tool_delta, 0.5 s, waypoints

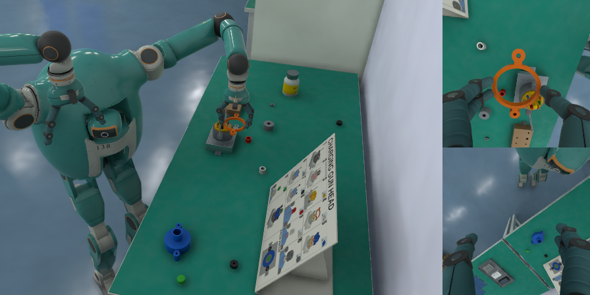R -368 672 870, 0 100 0, 74 0 67, 126, tips 0 -75 146, 12 74 147, -12 74 147. L 78 897 1224, 1 100 -1, -99 1 14, 76, tips 0 48 145, 12 -45 146, -12 -45 146. Base. Camera 1067, 2 64 77, 100 -3 0

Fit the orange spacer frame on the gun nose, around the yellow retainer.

R501500500 L420553507500501508485t500490500i500507500m500508500 B500500500
